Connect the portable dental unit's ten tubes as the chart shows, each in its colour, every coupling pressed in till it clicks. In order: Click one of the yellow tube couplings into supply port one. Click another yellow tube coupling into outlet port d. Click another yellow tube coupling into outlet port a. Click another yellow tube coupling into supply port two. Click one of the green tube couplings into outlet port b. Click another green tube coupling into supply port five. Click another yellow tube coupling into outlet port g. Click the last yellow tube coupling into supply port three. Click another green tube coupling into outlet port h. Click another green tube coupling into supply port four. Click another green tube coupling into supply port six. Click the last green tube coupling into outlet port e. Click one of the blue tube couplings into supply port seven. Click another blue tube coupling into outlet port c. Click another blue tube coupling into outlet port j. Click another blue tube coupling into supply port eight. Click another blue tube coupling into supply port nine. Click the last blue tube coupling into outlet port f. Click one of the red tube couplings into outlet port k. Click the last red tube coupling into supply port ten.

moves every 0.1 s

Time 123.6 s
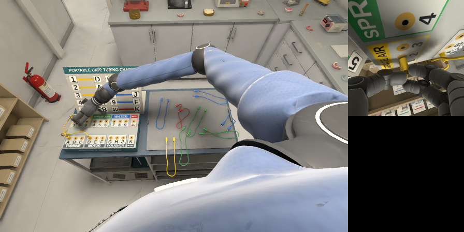C559 R359701370422558477505469405000t500490659i515513660m485505660e529612386 E475558

R503511498t500512492m500490494
Ri500490495
hold
hold
R503504498t500511492i500491495m500491494
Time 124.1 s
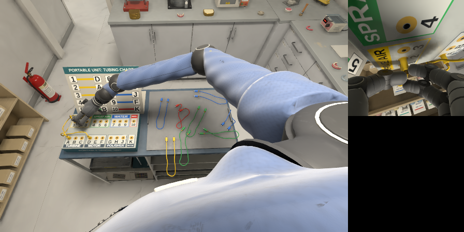C559 R359702371422558477505469405000t500490659i515513660m485505660e529613386 E475558

R503501498t500504496i500496497m500499497
R503499498t500493499i500505499m500511499
R503498498t500486501i500510500m500517500
R504497499t500484502i500511501m500518502
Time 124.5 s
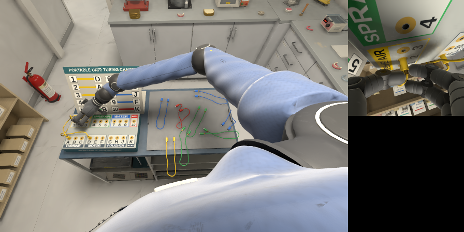C559 R360702370422558477505469405006t500485658i515516659m485513659e530612386 E475558

R504495499t500487501i500507501m500511501
R506489500t500496499m500504500
R510483502
R512481502t500502500
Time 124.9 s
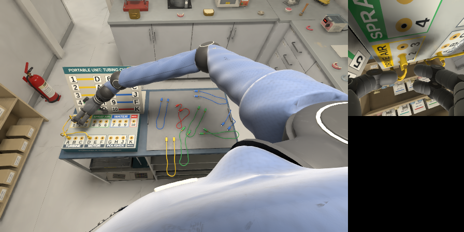C559 R363698371422558477505469405026t500474658i515522660m485523660e534610388 E475558

R512483502e511488507
R506489500500499500500
R501496500
hold
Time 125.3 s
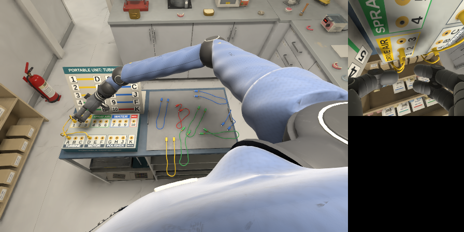C559 R366693372422558476505469405025t500476659i515522660m485523660e537606390 E475558

hold
R511493494502499499500t500504500i500497500m500496500
R524487489503498498500t500503498i500498499m500498499
R536486487506496495500t500503500i500497500m500497500
